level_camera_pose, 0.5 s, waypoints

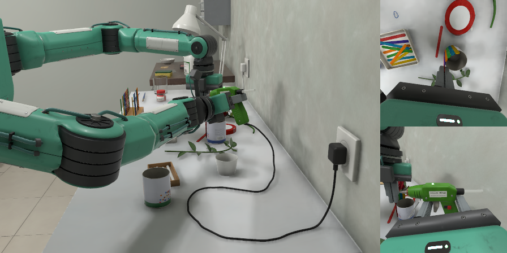R 116 257 1041, 69 3 72, 68 -37 -63, 55. L 37 326 1191, 0 100 0, 93 0 -37, 1. Base. Camera 438, -1 30 95, 100 4 0
R529564510569503572568463437055 L509581548500600500593500463001 B500500500

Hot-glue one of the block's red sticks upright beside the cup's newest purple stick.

R529564510569503572567463436055 L509584549500600500593500463000
